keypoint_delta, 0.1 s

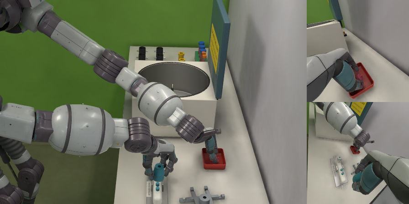R 43 1020 1197, 0 100 1, 73 0 68, 30, tips 22 29 153, 30 78 154, 6 80 155. L 283 1175 1494, 38 92 -6, -15 0 -99, 21, tips 21 -29 153, 22 -86 155, 9 -55 92. Base. Camera 1215, 1 53 85, 100 -3 0

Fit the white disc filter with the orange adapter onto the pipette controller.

R500500500511500511489500490t499512497i499497500m501491497 L501467505501500505499500496t500501500i500500500m500500501 B500500500
